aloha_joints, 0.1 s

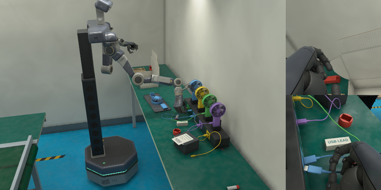R joints 26 44 -21 36 -23 -75 135, 566 -499 45, 40 -17 -90, -63 -77 -13, 0, tips 19 38 106, 23 51 108, 6 43 69, -10 40 61, -21 39 55. L joints 10 -3 51 137 49 -89 -15, 351 349 305, 44 -16 -89, -87 -34 -36, 17, tips 17 -25 106, 17 -70 108, 6 -44 74, -10 -41 66, -21 -39 60. Torso joints 694. Base. Camera -84 -2174 1051, 17 89 -43, 98 -21 -4
[0.181, -0.058, 0.893, 2.397, 0.847, -1.552, -0.265, 0.18, 0.017, -0.025, 0.106, 0.017, -0.070, 0.108, 0.006, -0.044, 0.074, -0.010, -0.041, 0.066, -0.021, -0.039, 0.060, 0.453, 0.762, -0.367, 0.626, -0.410, -1.317, 2.351, 0.00, 0.019, 0.038, 0.106, 0.023, 0.051, 0.108, 0.006, 0.043, 0.069, -0.010, 0.040, 0.061, -0.021, 0.039, 0.055, 0.694, 0.000, 0.000, 0.000]

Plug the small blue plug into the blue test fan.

[0.181, -0.058, 0.892, 2.396, 0.847, -1.551, -0.265, 0.17, 0.017, -0.025, 0.106, 0.017, -0.070, 0.108, 0.006, -0.044, 0.074, -0.010, -0.040, 0.066, -0.021, -0.039, 0.060, 0.473, 0.693, -0.383, 0.779, -0.428, -1.380, 2.293, 0.00, 0.018, 0.045, 0.103, 0.021, 0.045, 0.104, 0.006, 0.043, 0.066, -0.010, 0.041, 0.058, -0.021, 0.039, 0.053, 0.694, 0.000, 0.000, 0.000]
